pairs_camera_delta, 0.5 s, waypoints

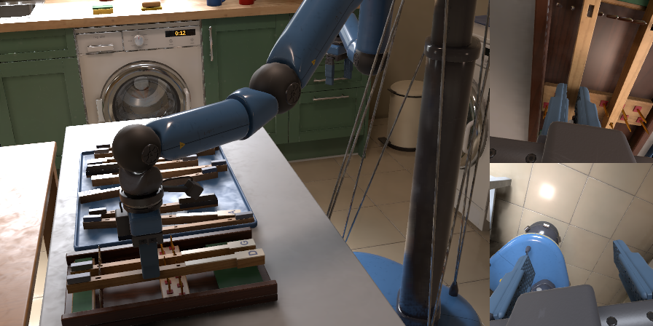R 332 -301 2051, 2 91 42, 71 -31 63, 94. L -162 179 996, 3 91 42, -23 -40 89, 12. Base. Camera 658, -2 -91 -42

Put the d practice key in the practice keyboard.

R: position x=+0 y=+0 z=+0 | L: position x=+1 y=+18 z=+9 rotation rx=+0.0 ry=+0.0 rz=+0.0 grip=-12 | base forward=+0 left=+0 turn_left=+0.0
